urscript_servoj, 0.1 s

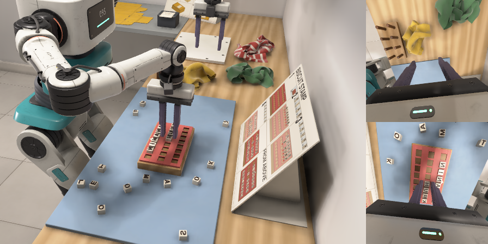R joints 84 49 -84 110 -93 93 152, 430 -212 73, 0 0 -100, -100 2 0, 27. L joints 125 40 -116 93 -65 87 135, 482 226 204, 0 0 -100, 100 -2 0, 77. Torso joints 294. Base. Camera 602 -1035 664, -13 83 -55, 98 19 5
servoj([1.4708, 0.8609, -1.4708, 1.9276, -1.6264, 1.6199, 2.6503]) # right
rq_move(201) # right
servoj([2.1741, 0.7050, -2.0317, 1.6235, -1.1281, 1.5113, 2.3537]) # left
rq_move(103) # left
set_torso([0.294])
set_base([0.000, 0.000, 0.0000])

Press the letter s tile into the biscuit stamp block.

servoj([1.4868, 0.8823, -1.4574, 1.9161, -1.6077, 1.6381, 2.6089]) # right
set_base([0.000, 0.000, 0.0002])
